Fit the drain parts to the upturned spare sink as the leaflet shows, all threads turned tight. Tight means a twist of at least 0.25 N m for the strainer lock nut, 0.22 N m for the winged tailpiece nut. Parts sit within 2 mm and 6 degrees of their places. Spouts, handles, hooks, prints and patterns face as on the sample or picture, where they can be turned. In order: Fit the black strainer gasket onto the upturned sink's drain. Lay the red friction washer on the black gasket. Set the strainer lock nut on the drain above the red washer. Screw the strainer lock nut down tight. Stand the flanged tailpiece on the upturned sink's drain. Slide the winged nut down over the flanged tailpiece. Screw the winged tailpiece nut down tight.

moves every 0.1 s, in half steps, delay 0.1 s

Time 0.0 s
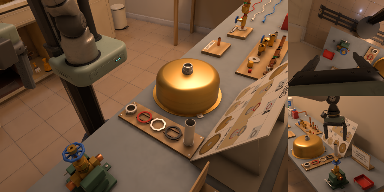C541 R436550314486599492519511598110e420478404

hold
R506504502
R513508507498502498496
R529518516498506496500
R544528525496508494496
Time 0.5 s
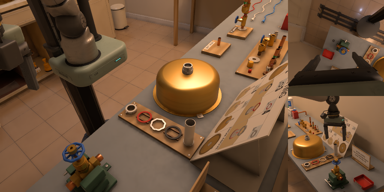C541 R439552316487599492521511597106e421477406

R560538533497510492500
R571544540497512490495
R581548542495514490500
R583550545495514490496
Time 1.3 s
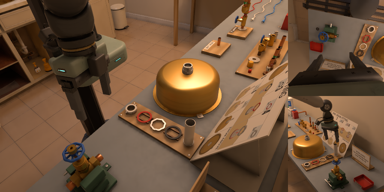C541 R472573334501599486542512590088e429475411

R579550544497512488500
R581550544499512488496
R581552544499514488500
R579554542497514488497
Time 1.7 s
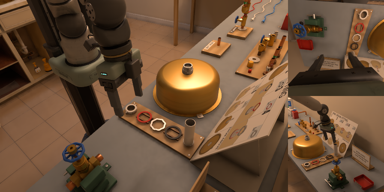C541 R489584344508598484552510585080e435476410

R573558540497512488500
R567566537499512488500
R562576533499512488500
R556582530499512488497
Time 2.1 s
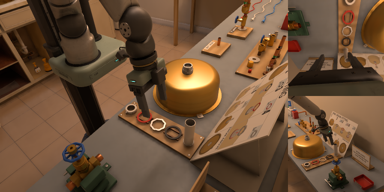C541 R505599352515597481561506579077e445480406

R546586528499510490500
R538592523499510490500
R529588516499508492500
R519578512498506494500
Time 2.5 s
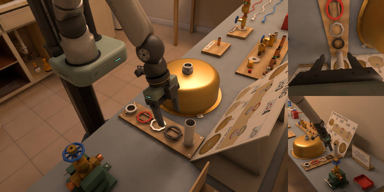C541 R513619357520596480567502575074e460489401

R513558507498504496500
R508536505500504496500
R504518502
R500508500
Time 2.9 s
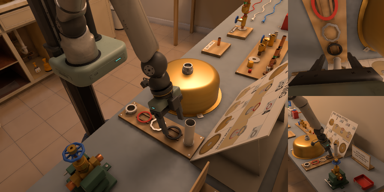C541 R515628358523595479569500572074e467494400

hold
hold
hold
R500506498
R500514494
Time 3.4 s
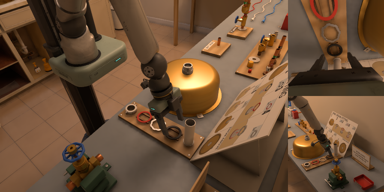C541 R515629358523595479569500573074e467495399

R501524492
R500530494
R500526498
R500516498
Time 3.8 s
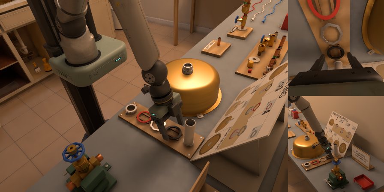C541 R515634357522595479569500573074e470499397

R500508500
hold
hold
R500500500500502500481
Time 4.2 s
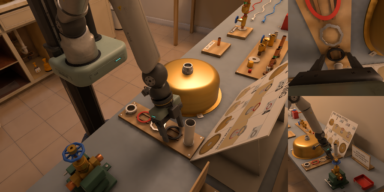C541 R515635357523595479569500573074e471499397

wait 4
R500500500500500500495
hold
hold
R500490500
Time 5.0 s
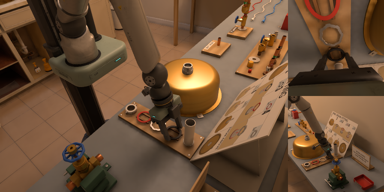C541 R516635357522595479569500572059e471499397

R500476500500498500500
R502454504500496500500
R503432508500492500500
R505414514500488500500
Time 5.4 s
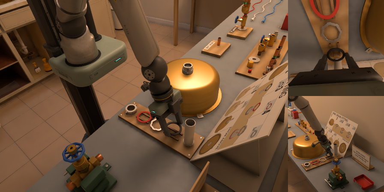C541 R516626358523595479567500574059e465493400

R506404521502484502500e428450519
R512404531502482502500e430454523
R517410541500482500500
R523430564500480500500
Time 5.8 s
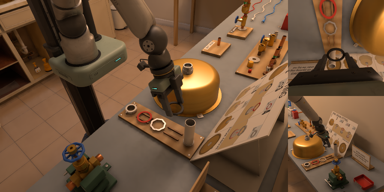C541 R518605365525595482557500582059e451482406

R530452581502480500500
R535476593502482500500
R537492597500484500500
R536498599500486500500
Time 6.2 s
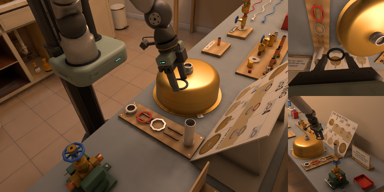C541 R525598384527595486545500589059e450478415

R536500599500486498500
R536500599500484498500
R535502597500484500500
R531504587500488500500
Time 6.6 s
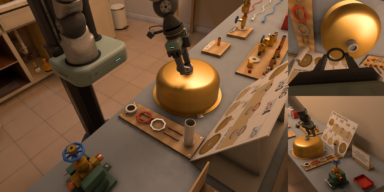C541 R533598406529595489534500594059e455477424

R525506570500490500500
R515512541502494500500
R507516517
R502512504
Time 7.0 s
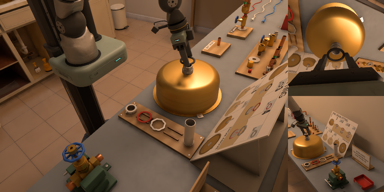C541 R536601416529595491530500595059e459478427

R500506502
hold
hold
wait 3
R502506498
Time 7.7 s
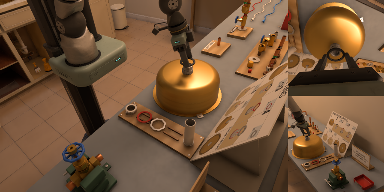C541 R536601417529595491530500595059e459478427

R502514496
R502524496
R502528498
R500526498
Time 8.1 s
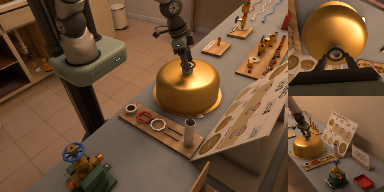C541 R537606416529595491530500595059e463480426

R500522500
R500520500
R500518500
R500514500
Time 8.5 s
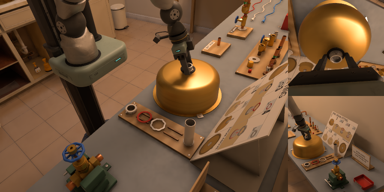C541 R537610416529595491530500595059e467482426

R500510500
R500506500
R500504500500500498511
hold
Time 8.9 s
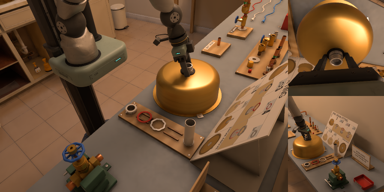C541 R537612416530595491530499595068e468482427

hold
hold
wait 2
R500492498
R498478498500500502504
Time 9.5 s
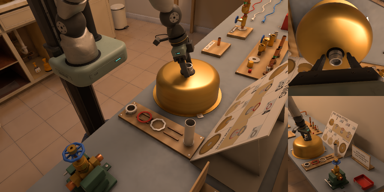C541 R537611416530595491530499595070e467482427

R498456498
R494442496500500500500
R470448476500506500500
R443466455500514500500
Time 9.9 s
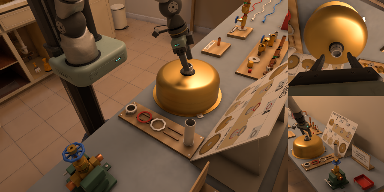C541 R534601414529595490532500595074e457477426

R430482444502518500500
R424494440502520502500
R421502436500520502500
R419506438500520502500
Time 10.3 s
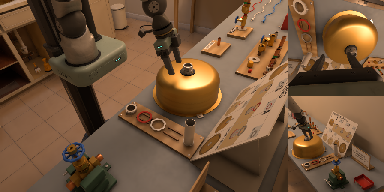C541 R518599400527595487545500589074e447473426

R419512438500520502500
R422524440500520502500
R430542446500522502500
R438558451500520500500
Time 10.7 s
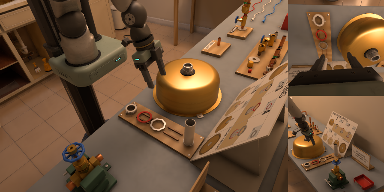C541 R501604387524596483559500581074e443473423

R449572460500518500500
R458580467500516500500
R474576478498512502500
R481566484498510502500
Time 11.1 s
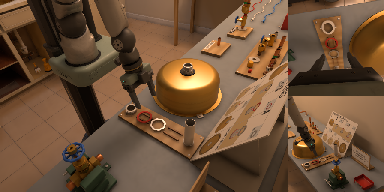C541 R492621380521596481568500573074e456480414

R488546493
R494526496500504500500
R498512498
hold
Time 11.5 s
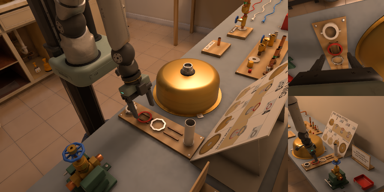C541 R490628379521596480570500571074e463485412

hold
hold
hold
R500508500
R500516498
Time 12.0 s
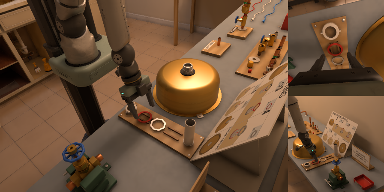C541 R490628379521596479570500571074e464486411

R500524498e530520496
R500528498e535524495
R500526498e527520492
R498518498500502500500e517514491
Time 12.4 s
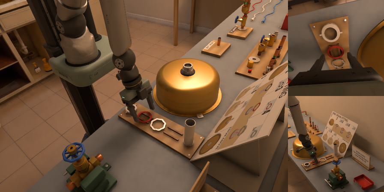C541 R490634378521596480570500571074e470490410

R498508500e508508497
R500504500e502504498
hold
hold
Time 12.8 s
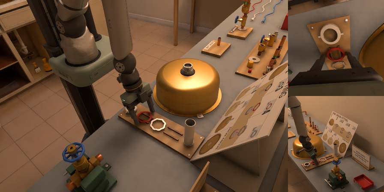C541 R490636378520596479571500571074e471491409

hold
R500500500500500500481
hold
hold
hold
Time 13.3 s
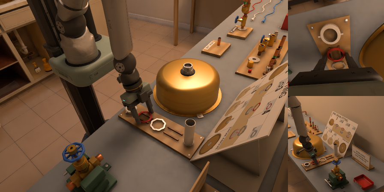C541 R490636378520596479571500571059e471491409

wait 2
R500490500
R500476500
R502456502500496500500
R508438505500492500500
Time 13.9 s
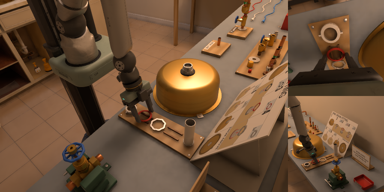C541 R490632378520596479571500571059e466487411

R511420509500488500500
R515408513500484500500
R525406520502480500500
R536412527502480500500e418468528
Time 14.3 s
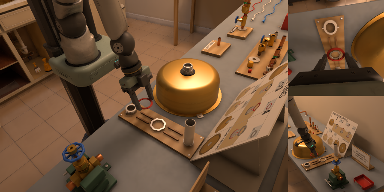C541 R493614380522596481563501578059e444476416

R553430540502480500500
R568454555502480500500
R576478558500480500500
R580492560500482500500
